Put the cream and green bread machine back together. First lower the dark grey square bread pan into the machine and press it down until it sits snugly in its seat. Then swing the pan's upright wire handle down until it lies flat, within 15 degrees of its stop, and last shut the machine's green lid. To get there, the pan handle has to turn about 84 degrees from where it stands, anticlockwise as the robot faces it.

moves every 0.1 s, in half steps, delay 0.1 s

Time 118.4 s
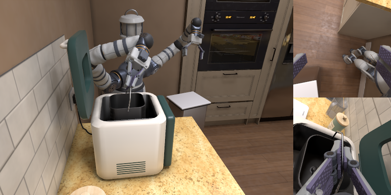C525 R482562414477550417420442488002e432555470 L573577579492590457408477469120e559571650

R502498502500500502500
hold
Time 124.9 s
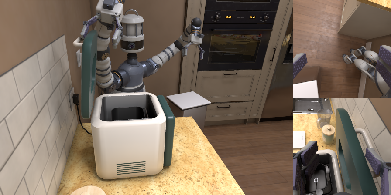C525 R459522412482560422402481508088e444546479 L573577579492590457408477469120e559571650

R582530524499496540474e533498511
R579536522497494538500e521498508
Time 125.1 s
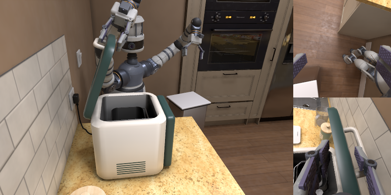C525 R470524416472556422407464507045e449546480 L573577579492590457408477469120e559571650

R577540522497492538500e520500506
R569548517497492538500e516504501
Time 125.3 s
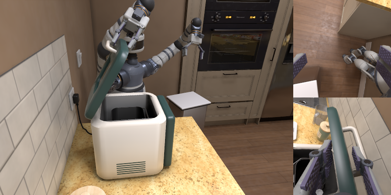C525 R478528418466550420413451506038e451546481 L573577579492590457408477469120e559571650

R563556515497490538500e514504497
R559562515499490538500e512508497
